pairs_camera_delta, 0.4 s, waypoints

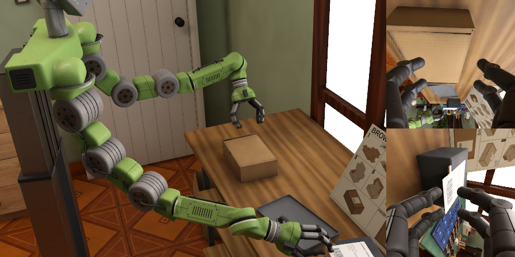R 376 346 1365, 94 33 6, 33 -86 -39, 21, tips 18 -20 145, 18 17 145, -18 17 145, -18 -17 145. L 231 -23 1978, 23 97 -2, 96 -22 19, 75, tips 18 46 147, 18 -45 147, -18 -45 147, -18 45 146. Base. Camera 1842, -8 -88 -46

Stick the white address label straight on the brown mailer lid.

R: position x=+24 y=+15 z=+3 rotation rx=+0.0 ry=+1.0 rz=-1.9 grip=-15 thumb thumb_x=+0 thumb_y=+4 thumb_z=-1 index index_x=+0 index_y=-5 index_z=-1 middle middle_x=+0 middle_y=-5 middle_z=-1 ring ring_x=+0 ring_y=+5 ring_z=-1 | L: position x=+0 y=+0 z=+0 grip=+1 thumb thumb_x=+0 thumb_y=+0 thumb_z=+0 index index_x=+0 index_y=+0 index_z=+0 middle middle_x=+0 middle_y=+0 middle_z=+0 ring ring_x=+0 ring_y=+0 ring_z=+0 | base forward=+0 left=+0 turn_left=+0.0
